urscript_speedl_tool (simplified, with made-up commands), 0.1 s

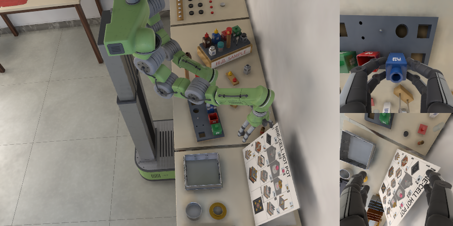R 253 1279 766, 0 100 0, 89 0 46, 126, tips 18 -74 147, 18 74 147, -18 74 147, -18 -74 147. L 67 1522 1110, 0 100 0, -15 0 99, 38, tips 18 27 146, 18 -27 146, -18 -27 146, -18 27 146. Base. Camera 1612, -9 82 57, 99 11 0

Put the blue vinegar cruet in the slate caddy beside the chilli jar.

right: speedl(in_tool([0.000, 0.000, 0.000, 0.00, 0.00, 0.00]), a=5)
right: rq_move(0)
right: set_thumb([0.000, 0.000, 0.000])
right: set_index([0.000, 0.000, 0.000])
right: set_middle([0.000, 0.000, 0.000])
right: set_ring([0.000, 0.000, 0.000])
left: speedl(in_tool([0.000, 0.001, 0.023, 0.00, 0.00, 0.00]), a=5)
left: rq_move(208)
left: set_thumb([0.000, 0.000, 0.000])
left: set_index([0.000, 0.000, 0.000])
left: set_middle([0.000, 0.000, 0.000])
left: set_ring([0.000, 0.000, 0.000])
set_base([0.000, 0.000, 0.00])
